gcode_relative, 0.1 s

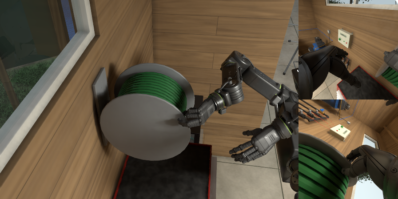R 521 143 1557, 97 2 -25, -2 100 0, 19, tips 13 23 104, 20 55 105, 5 55 106, -8 33 54, -18 32 48. L 332 235 1564, 67 -30 -68, -41 -91 0, 81, tips 13 10 103, 18 -89 104, 3 -89 105, -11 -90 102, -24 -88 86. Camera 462 915 2278, 17 -75 -64, -98 -19 -4

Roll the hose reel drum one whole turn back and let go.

T1 G91 G1 X-1.9 Y-0.2 Z-26.7 A-0.4 B-6.1 C0.4 S19.2
T1 M100 (ring) 0.1 -0.3 1.8
